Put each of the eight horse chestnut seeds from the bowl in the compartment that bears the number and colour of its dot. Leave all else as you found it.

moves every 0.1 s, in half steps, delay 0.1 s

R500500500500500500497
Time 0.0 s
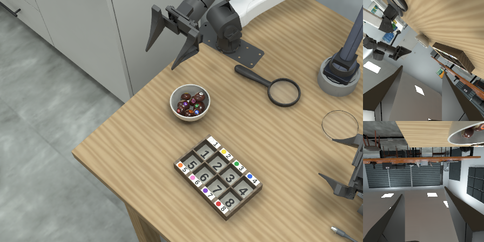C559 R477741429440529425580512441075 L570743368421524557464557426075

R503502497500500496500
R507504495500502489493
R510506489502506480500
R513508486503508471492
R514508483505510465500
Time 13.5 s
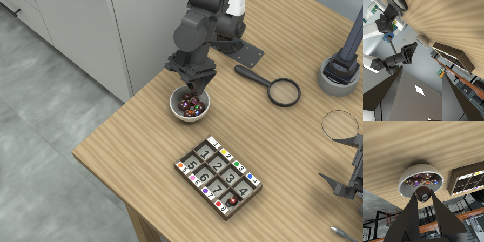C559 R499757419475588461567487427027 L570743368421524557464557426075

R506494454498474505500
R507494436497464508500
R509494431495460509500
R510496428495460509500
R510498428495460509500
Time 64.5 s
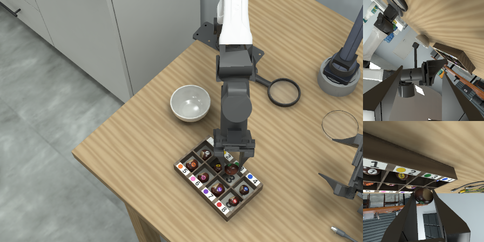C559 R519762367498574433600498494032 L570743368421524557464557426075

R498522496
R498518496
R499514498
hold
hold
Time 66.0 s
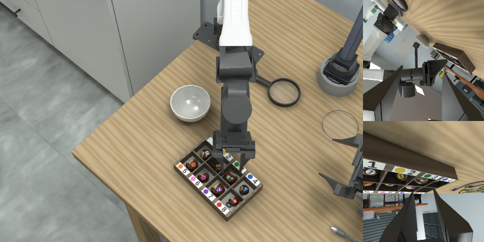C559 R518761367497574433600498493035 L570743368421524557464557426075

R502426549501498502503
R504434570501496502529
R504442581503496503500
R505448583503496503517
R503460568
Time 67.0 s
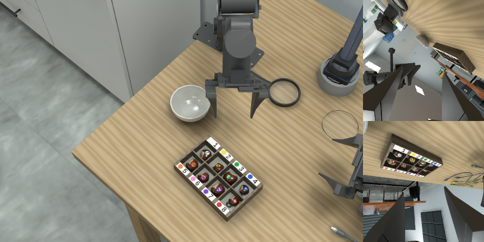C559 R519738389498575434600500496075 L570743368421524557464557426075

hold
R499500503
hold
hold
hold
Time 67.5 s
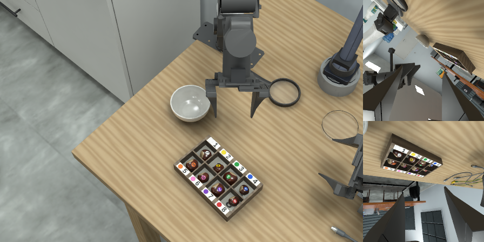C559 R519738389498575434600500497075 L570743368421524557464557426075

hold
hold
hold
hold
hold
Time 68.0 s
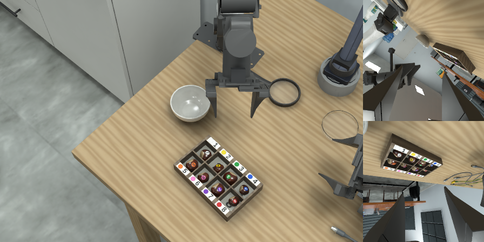C559 R519738389498575434600500497075 L570743368421524557464557426075

done
